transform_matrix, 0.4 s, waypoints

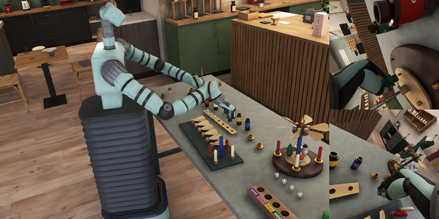R 606 -264 118, 0 0 -100, 83 -56 0, 0, tips 12 36 104, 18 44 105, 3 41 105. L 600 283 75, 2 84 -55, -100 6 6, 7, tips 13 -26 104, 13 -53 105, 6 -38 53. Base. Camera 203 -1643 928, 4 89 -45, 99 -9 -10
right matrix: 0.555 0.832 0.001 0.606 0.832 -0.555 0.002 -0.264 0.002 -0.001 -1.000 0.118; gripper: 0.000; thumb: 0.012 0.036 0.104; index: 0.018 0.044 0.105; middle: 0.003 0.041 0.105
left matrix: -0.079 -0.997 0.015 0.600 -0.547 0.056 0.836 0.283 -0.834 0.058 -0.549 0.075; gripper: 0.007; thumb: 0.013 -0.026 0.104; index: 0.013 -0.053 0.105; middle: 0.006 -0.038 0.053
base: 0.000 0.000 0.000

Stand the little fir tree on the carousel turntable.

right matrix: 0.555 0.832 0.000 0.606 0.832 -0.555 0.001 -0.264 0.001 0.000 -1.000 0.118; thumb: 0.013 0.040 0.103; index: 0.018 0.042 0.104; middle: 0.003 0.040 0.104
left matrix: -0.060 -0.998 0.027 0.600 -0.527 0.055 0.848 0.280 -0.848 0.036 -0.529 0.072; gripper: 0.000; thumb: 0.014 -0.038 0.101; index: 0.015 -0.043 0.102
